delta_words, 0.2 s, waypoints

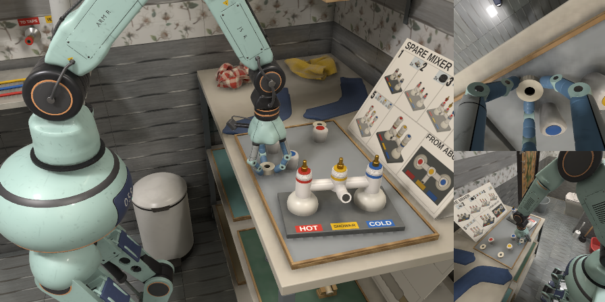R 70 617 866, 0 100 0, 74 0 67, 34, tips 0 -25 146, 22 13 146, -22 12 146. Base. Camera 645, -3 54 84, 100 6 0

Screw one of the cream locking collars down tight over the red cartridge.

R right 9 up 44 near 21 ccw 15 close 14t500509497i487493495m512493495 B500500500
